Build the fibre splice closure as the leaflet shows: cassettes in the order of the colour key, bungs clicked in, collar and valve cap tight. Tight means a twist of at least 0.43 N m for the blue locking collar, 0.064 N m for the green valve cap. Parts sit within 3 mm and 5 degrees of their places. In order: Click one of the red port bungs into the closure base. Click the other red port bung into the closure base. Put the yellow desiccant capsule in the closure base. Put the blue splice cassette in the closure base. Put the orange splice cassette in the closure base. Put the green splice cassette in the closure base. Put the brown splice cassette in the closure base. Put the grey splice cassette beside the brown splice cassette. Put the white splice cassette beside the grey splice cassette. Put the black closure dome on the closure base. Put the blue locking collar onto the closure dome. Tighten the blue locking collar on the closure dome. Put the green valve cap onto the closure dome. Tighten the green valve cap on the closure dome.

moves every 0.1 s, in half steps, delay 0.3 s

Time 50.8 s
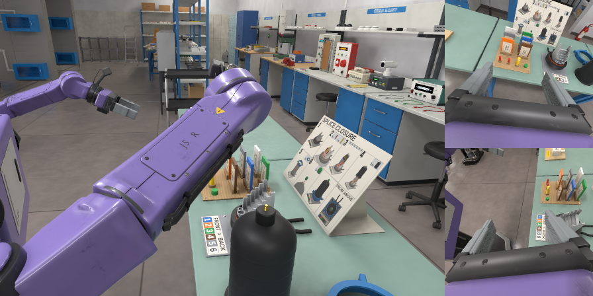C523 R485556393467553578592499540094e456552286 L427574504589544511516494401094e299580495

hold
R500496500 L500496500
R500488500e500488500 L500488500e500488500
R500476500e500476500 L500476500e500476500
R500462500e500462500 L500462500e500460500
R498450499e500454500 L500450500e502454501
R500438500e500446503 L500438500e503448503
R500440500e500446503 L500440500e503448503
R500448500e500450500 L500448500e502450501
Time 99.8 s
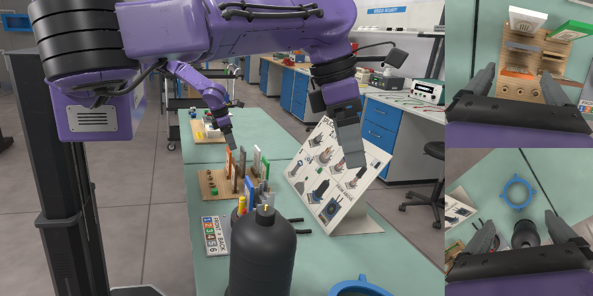C523 R554552366533594492476500403094e462507331 L511616531533594506515501401086e440539587

hold
L499500502499500502460
L500500500499500502460
L502500501500500500460
L500500500500500500490
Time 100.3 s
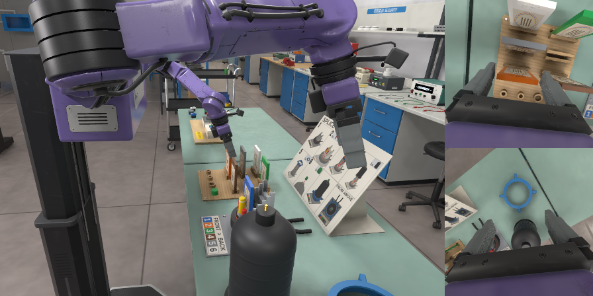C523 R554552366533594492476500403094e462507331 L511622531533594506515501401086e441540586

L500500500500500500490
L500500500500500500490
hold
hold
hold
hold
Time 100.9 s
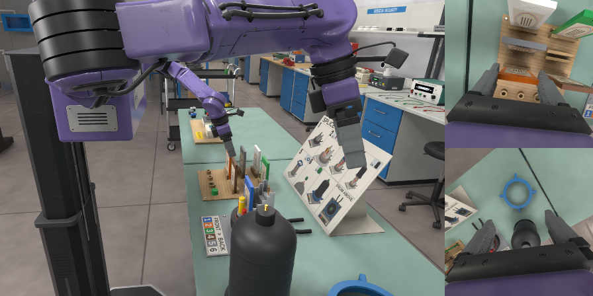C523 R554552366533594492476500403094e462507331 L511622531532595505515501401071e441540586

L500472500
L500442500
L500406500
L500388500
L498376499e480470509
L502372491
L506388464
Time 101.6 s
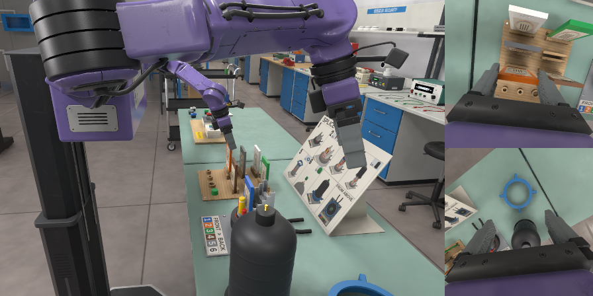C523 R554552366533594492476500403094e462507331 L511609531533594505515500401071e438535587

L516408433
L523442400
L528470381
L530490369
L530496369
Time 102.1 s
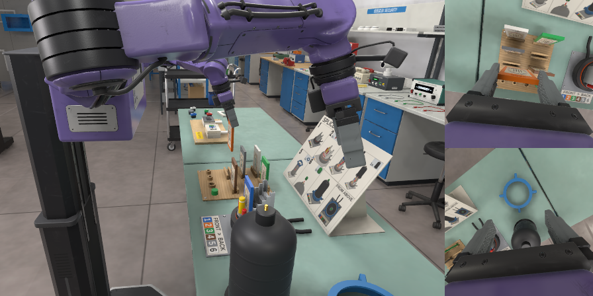C523 R554552366533594492476500403094e462507331 L513586522532594505515500401071e445531586

L529496368e612512414
L527496370
L529498368
L529496368
L529498368
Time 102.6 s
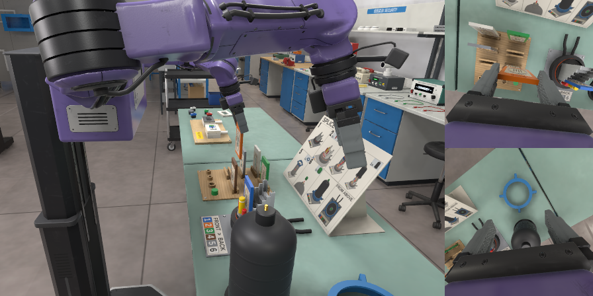C523 R554552366533594492476500403094e462507331 L520585494532595506515501401071e471533568

L527498370
L523500369
L520504369
L514508369
L508512377
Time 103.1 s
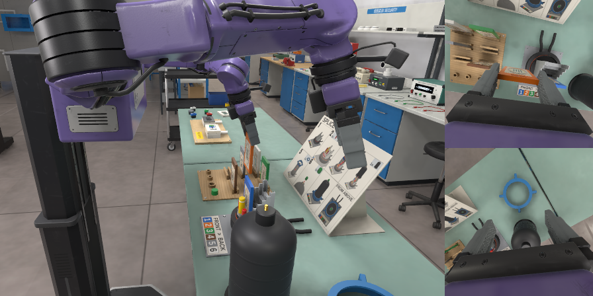C523 R554552366533594492476500403094e462507331 L525585468532595506515501401071e485533549

L499524403
L490534437
L489542470
L490542490
L496530499
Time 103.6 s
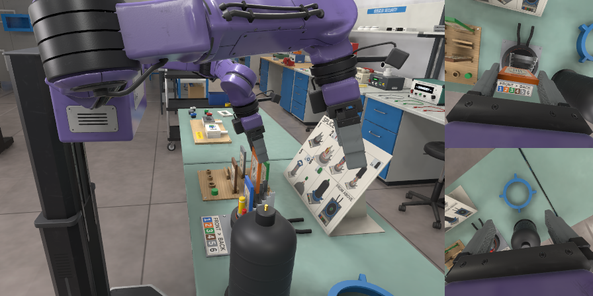C523 R554552366533594492476500403094e462507331 L527589441532595506515501401071e492534520

hold
hold
hold
hold
L500504503
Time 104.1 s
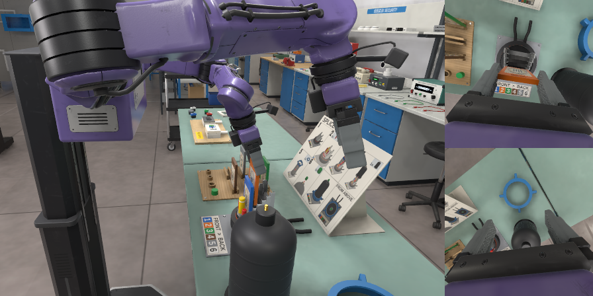C523 R554552366533594492476500403094e462507331 L525594440532594505515501401071e491538519

L500508503e497514503
L499516502e496518505
L499518502
L500514500
L500508500
hold
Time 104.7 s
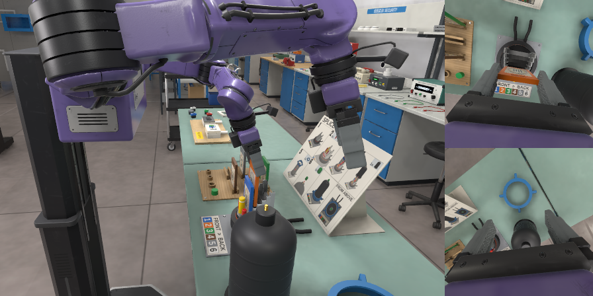C523 R554552366533594492476500403094e462507331 L525595440532595505515501401071e491540519

hold
hold
L500514500
L500528500
L499538502
L500538500
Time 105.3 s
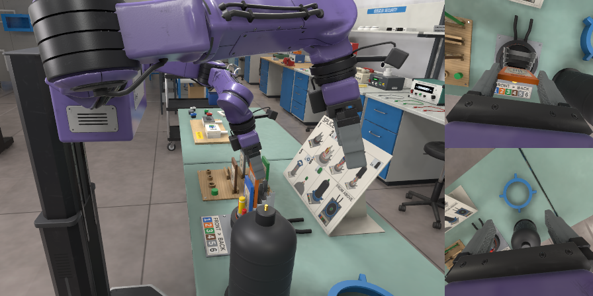C523 R554552366533594492476500403094e462507331 L525597440532595505515501401071e491541519

L500532500498500499500
L500526500498500499510
L499516502498500499509
L500500503500500500500
L502458510
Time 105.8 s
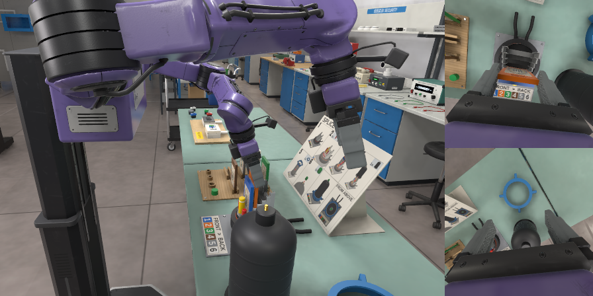C523 R554552366533594492476500403094e462507331 L525604440532595505515501401071e490544519

L507422524500500500506
L517430558
L528466595501500498500
L536502623501500498500
L538516633501500496500
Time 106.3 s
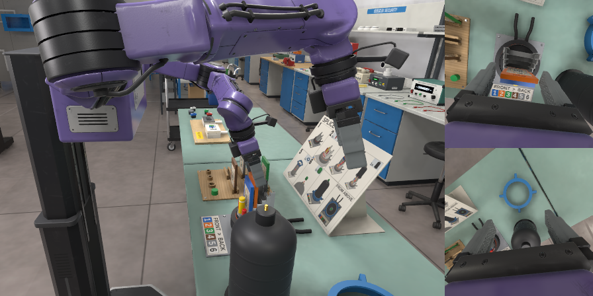C523 R554552366533594492476500403094e462507331 L526598442533594505515500401086e491540523

L538520633
L537520631
L538518630501500498500
L540518631503500497500e449508590
L540520631
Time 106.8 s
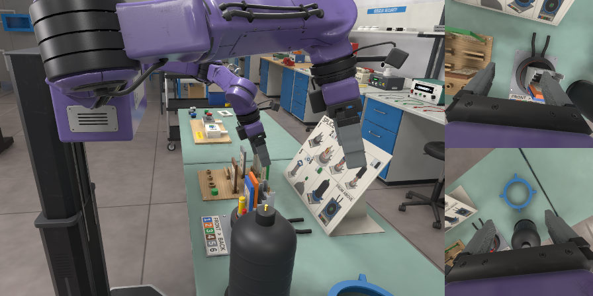C523 R554552366533594492476500403094e462507331 L534598468535594505515500401086e485540546

L538528630501500496500
L534546619
L528564601
L518554566
L509532533501498498500
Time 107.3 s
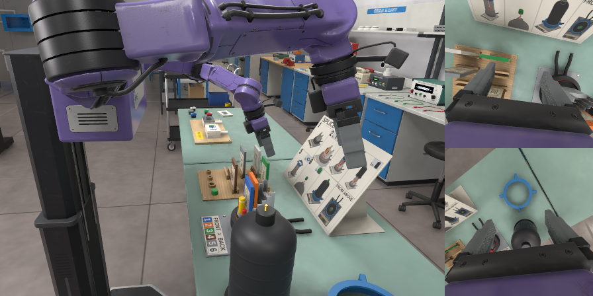C523 R554552366533594492476500403094e462507331 L541602493536593506514500401086e477542560

hold
hold
hold
hold
hold
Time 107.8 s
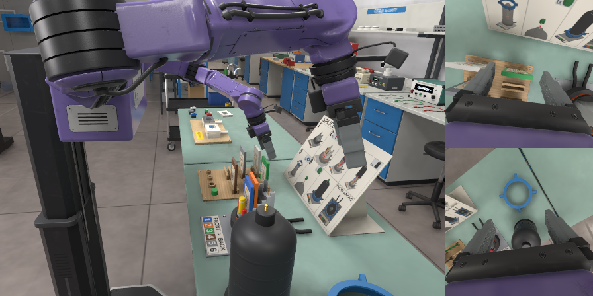C523 R554552366533594492476500403094e462507331 L545612507538592506515500401086e471545566

L500520500
L500542497
L498556499
L500552500
L500534500
L498518499498502499500
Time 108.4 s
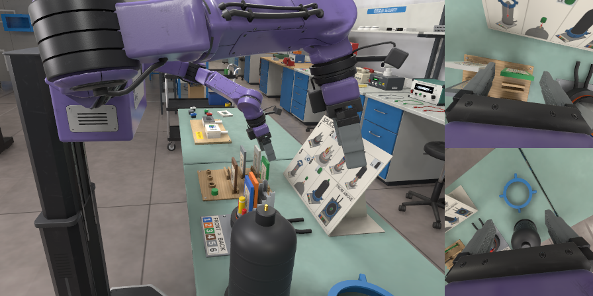C523 R554552366533594492476500403094e462507331 L545616507538592506515500401086e471547565

L498504499
L499500502500500500460
L500498500500500500460
L500500500500500500460
L500500500500500500490
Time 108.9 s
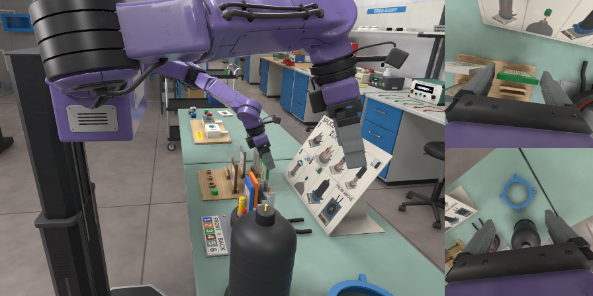C523 R554552366533594492476500403094e462507331 L545621507538592505514500401086e471549564

L500500500500500500490
L500500500500500500490
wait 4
L500472500
L500442500e498480512
L500406500e500464516
L499388502e499458517
L498374499e504444514
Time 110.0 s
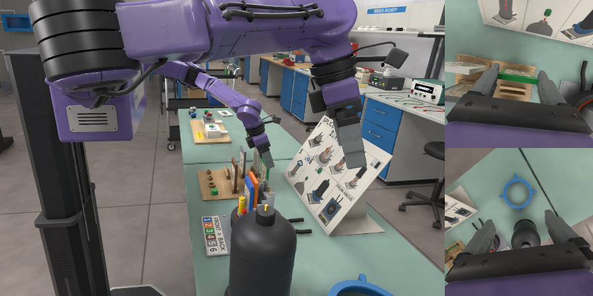C523 R554552366533594492476500403094e462507331 L545619507538592506515500401071e471547565

L496372492e508440509
L488384467e518446494
L478404438
L467434405
L459460386
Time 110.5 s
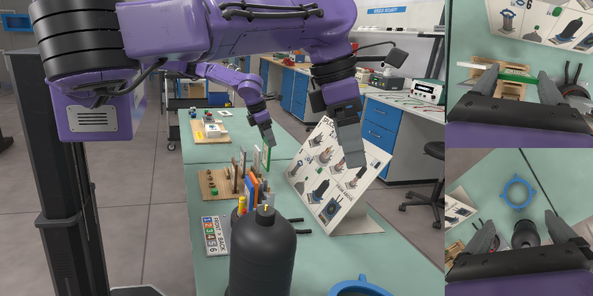C523 R554552366533594492476500403094e462507331 L545597506538592505514500401071e471539568

L456480378
L455486375
L457488373
L459488373
L469494371
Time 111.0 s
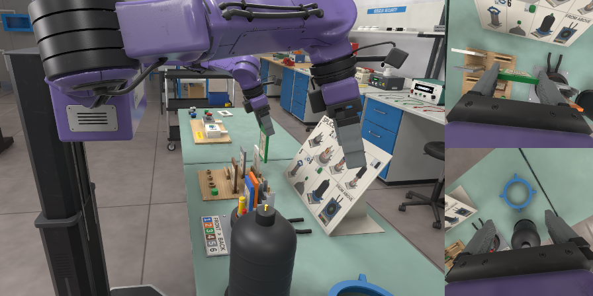C523 R554552366533594492476500403094e462507331 L537583485538592506515500401071e481532556

L480500370e538504388
L490508370e530512382
L498512377
L496522404
L488534436
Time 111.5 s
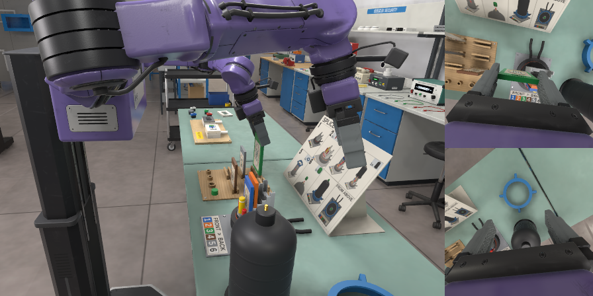C523 R554552366533594492476500403094e462507331 L530582457538592506515500401071e491531533

L487542469
L490542490
L497528500
L499516502
hold
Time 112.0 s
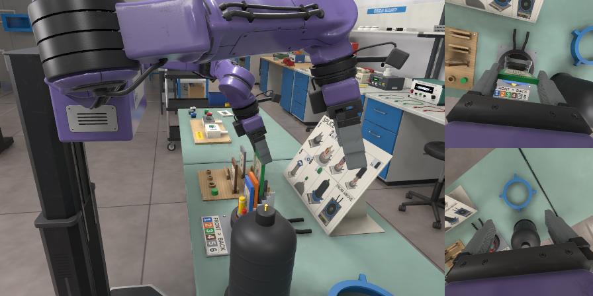C523 R554552366533594492476500403094e462507331 L529588440538592506515500401071e492535520

hold
hold
L499502502
L499508502
L499514502
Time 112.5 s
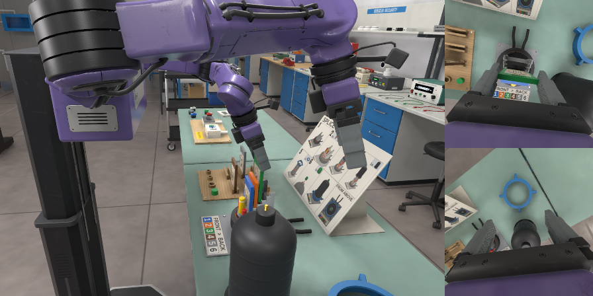C523 R554552366533594492476500403094e462507331 L528591440538592506515500401071e492536520

L500518500
L500514500
hold
hold
hold
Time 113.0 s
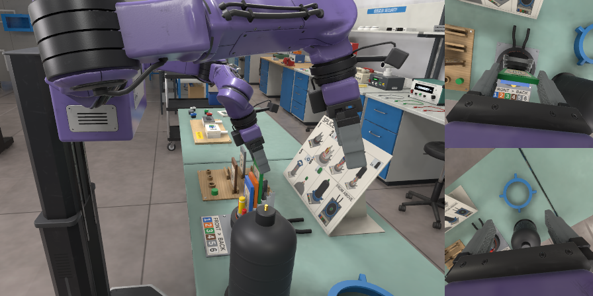C523 R554552366533594492476500403094e462507331 L528594440538592506515500401071e491537520

L500514500
L500528500
L500540500
L499540502
L499534502
L499524502500500500510
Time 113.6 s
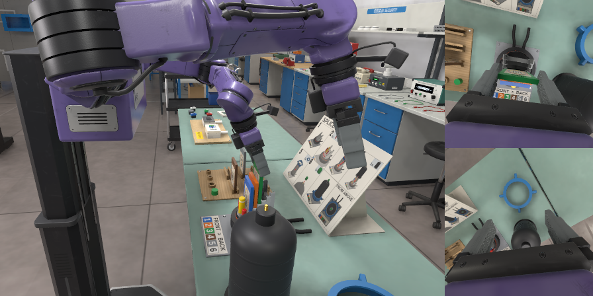C523 R554552366533594492476500403094e462507331 L528596440538592506515500401071e491539519

L500514500500500500509
hold
hold
L499492502
L498458506
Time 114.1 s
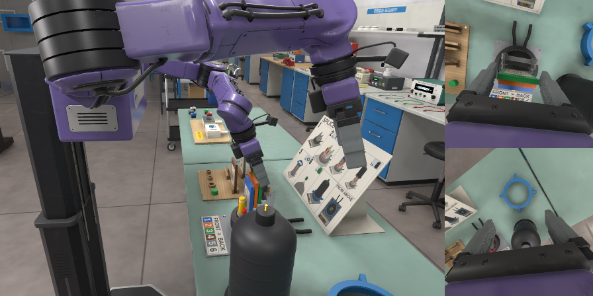C523 R554552366533594492476500403094e462507331 L528603441538592506515500401081e490543519

L495426519500500500506
L490434554
L480468590500500503500
L476502617
L474518626
